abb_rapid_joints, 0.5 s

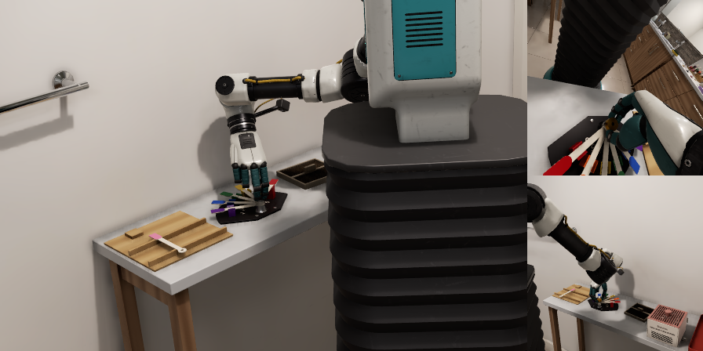R joints 8 41 77 75 -102 -110, 323 -414 50, 1 1 -100, -26 97 0, 18, tips 15 29 124, 24 63 125, 6 62 125, -9 40 64, -21 40 59. Torso joints 445. Base. Camera 81 1389 840, 12 -92 -38, -99 -9 -9
MoveAbsJ [8.0,40.6,77.4,74.8,-102.1,-109.9], vmax, fine, tool0;
g_MoveTo 18.4;
Set_thumb [14.5,28.9,123.9];
Set_index [23.6,63.0,124.9];
Set_middle [6.2,61.6,125.2];
Set_ring [-9.5,40.2,64.4];
Set_little [-21.5,39.5,58.7];
Set_torso [445.3];
Set_base [0.0,0.0,0.0];

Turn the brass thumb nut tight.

MoveAbsJ [-6.3,50.0,88.0,87.0,-75.2,-83.8], vmax, fine, tool0;
g_MoveTo 1.5;
Set_thumb [16.7,50.2,117.0];
Set_index [22.0,52.9,122.3];
Set_middle [5.7,52.1,121.3];
Set_ring [-9.9,40.2,59.0];
Set_little [-20.6,40.0,54.6];
